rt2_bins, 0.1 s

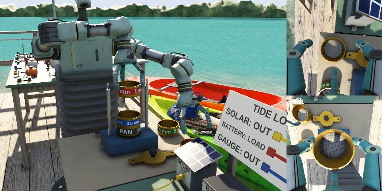R 491 92 276, 27 -1 -96, -48 -87 -13, 99, tips 0 -61 147, 49 28 147, -48 28 147. L 663 308 120, 38 3 -93, 54 -82 19, 122, tips 0 70 147, 60 -35 147, -60 -34 147. Base. Camera 1502 -247 579, -88 36 -31, 38 93 0

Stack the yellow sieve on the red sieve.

0 128 128 115 128 128 128 104 128 128 128 128 128 128 128 128 128 128 128 128 128 128 128 35 128 128 128 128 128 128 128 128 128 128 128 128
